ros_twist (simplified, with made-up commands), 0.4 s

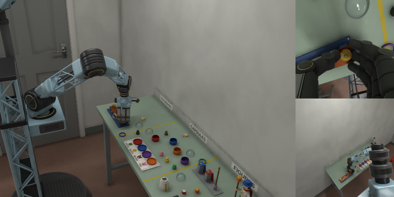R 576 -27 54, -1 0 -100, -42 -91 1, 22, tips 0 -21 175, 30 18 177, 0 25 179, -30 19 177. Base. Camera 14 -1658 1138, 36 80 -47, 92 -40 2

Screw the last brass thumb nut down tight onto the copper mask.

twist: {linear: {x: 0.001, y: -0.001, z: 0.001}, angular: {x: -0.02, y: 0.01, z: -1.70}}
gripper: {position: 0.012}
thumb: {thumb_x: 0.000, thumb_y: 0.002, thumb_z: -0.001}
index: {index_x: 0.000, index_y: -0.004, index_z: 0.000}
middle: {middle_x: 0.000, middle_y: 0.000, middle_z: 0.000}
ring: {ring_x: 0.000, ring_y: -0.004, ring_z: 0.000}
cmd_vel: {linear: {x: 0.000, y: 0.000}, angular: {z: -0.005}}
